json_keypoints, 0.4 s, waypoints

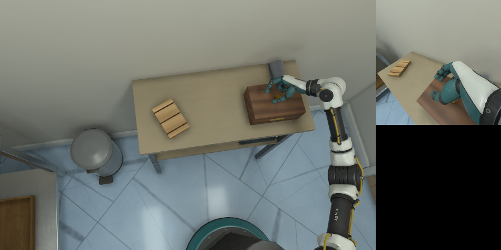R 549 -505 1012, 14 69 -71, 98 -19 0, 33, tips 15 23 124, 24 71 125, 6 71 125, -10 40 66, -22 39 60. Base. Camera 411 67 2083, 22 -21 -95, -62 -78 3
{"arm": {"points": [532.9, -587.8, 1097.6, 523.2, -500.3, 1011.8, 575.5, -510.5, 1012.0], "thumb": [15.2, 22.7, 124.2], "index": [23.8, 70.6, 125.1], "middle": [6.2, 71.3, 125.5], "ring": [-9.8, 39.9, 65.9], "little": [-21.5, 38.8, 60.0]}, "base": [0.0, 0.0, 0.000]}

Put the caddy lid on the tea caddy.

{"arm": {"points": [555.2, -526.5, 1108.8, 547.4, -427.0, 1037.1, 599.5, -436.8, 1037.4], "thumb": [15.2, 23.2, 124.0], "index": [23.8, 70.5, 125.1], "middle": [6.2, 71.0, 125.4], "ring": [-9.8, 39.8, 65.9], "little": [-21.0, 38.8, 59.5]}, "base": [0.0, -0.1, 0.000]}
